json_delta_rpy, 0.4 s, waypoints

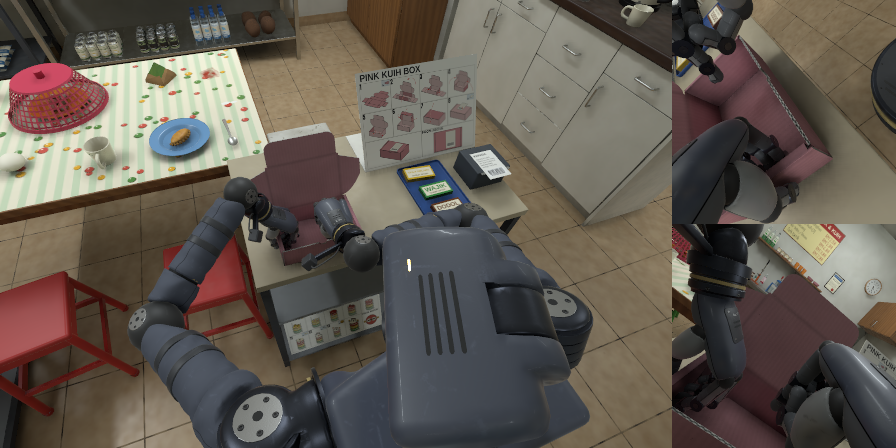R 512 9 896, 52 3 -85, 85 6 52, 0, tips 21 43 80, 18 44 123, 6 43 74, -10 40 66, -22 39 60. L 531 113 806, 2 19 -98, 7 98 19, 6, tips 15 -36 123, 21 -56 124, 4 -58 124, -12 -55 120, -28 -58 109. Base. Camera 2 169 1596, 56 -22 -80, -34 -94 3

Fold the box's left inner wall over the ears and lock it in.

{"right": {"position": {"x": 14.3, "y": -86.8, "z": -2.9}, "rotation": {"roll": -0.5, "pitch": 2.5, "yaw": -0.9}, "thumb": {"thumb_x": 0.4, "thumb_y": 0.7, "thumb_z": -0.6}, "index": {"index_x": -0.3, "index_y": 1.1, "index_z": 0.1}, "middle": {"middle_x": 0.0, "middle_y": -0.1, "middle_z": -0.3}, "ring": {"ring_x": 0.3, "ring_y": -0.1, "ring_z": 0.7}, "little": {"little_x": 0.0, "little_y": 0.0, "little_z": -0.1}}, "left": {"position": {"x": -0.3, "y": 0.2, "z": -5.5}, "rotation": {"roll": 0.2, "pitch": 0.2, "yaw": -0.1}, "grip": 0.00, "thumb": {"thumb_x": 1.6, "thumb_y": -15.0, "thumb_z": -5.2}, "index": {"index_x": -0.4, "index_y": 6.1, "index_z": -2.0}, "middle": {"middle_x": 0.0, "middle_y": 0.3, "middle_z": -0.1}, "ring": {"ring_x": 0.2, "ring_y": 0.9, "ring_z": -0.5}, "little": {"little_x": 0.1, "little_y": 0.0, "little_z": 0.0}}, "base": {"forward": -0.1, "left": 0.0, "turn_left": 0.0}}
